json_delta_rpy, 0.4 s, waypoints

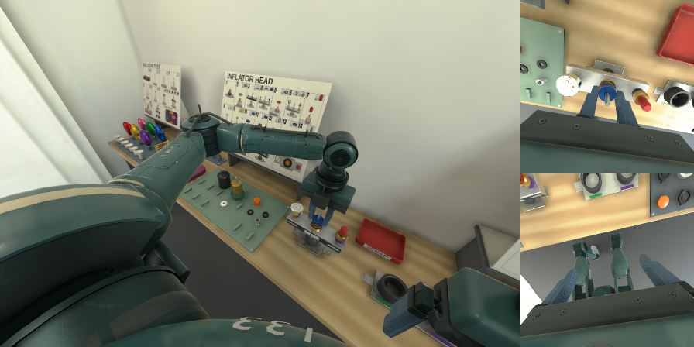R 243 -99 215, 0 0 -100, 0 -100 0, 110. L 438 114 111, 0 0 -100, 0 -100 0, 30. Base. Camera 98 53 490, 63 49 -60, 61 -79 0

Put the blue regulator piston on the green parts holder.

{"left": {"position": {"x": 0.0, "y": 0.0, "z": 17.0}, "grip": 0.16}, "base": {"forward": -0.1, "left": -0.1, "turn_left": 0.0}}
